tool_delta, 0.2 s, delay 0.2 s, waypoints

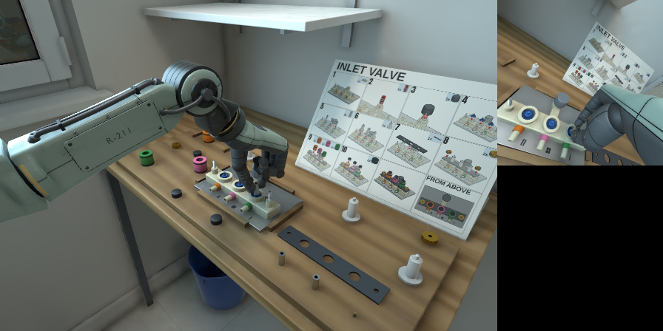R 10 359 526, 1 100 2, 84 -2 54, 0, tips 20 41 149, 22 68 151, 8 53 81, -13 50 71. Base. Camera 448, -1 52 86, 100 2 0

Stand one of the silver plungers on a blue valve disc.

R500500499500500500503t500499500i500503500m500500500r500500500 B500500500
